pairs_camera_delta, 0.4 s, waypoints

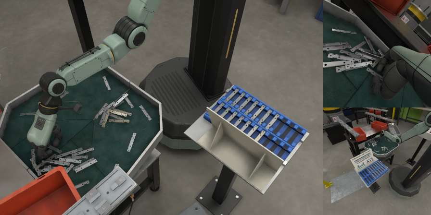R -405 155 1137, -1 60 80, -46 71 -54, 6, tips 22 38 128, 24 74 130, 8 52 89, -14 49 80. Base. Camera 1010, -1 -58 -81

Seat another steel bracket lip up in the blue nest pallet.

position x=+0 y=+1 z=+2 rotation rx=-0.4 ry=+0.1 rz=-0.1 grip=-4 thumb thumb_x=+0 thumb_y=+3 thumb_z=-2 index index_x=+0 index_y=-5 index_z=-2 middle middle_x=+0 middle_y=+0 middle_z=-3 ring ring_x=+0 ring_y=+0 ring_z=-4 | base forward=+0 left=+0 turn_left=+0.0
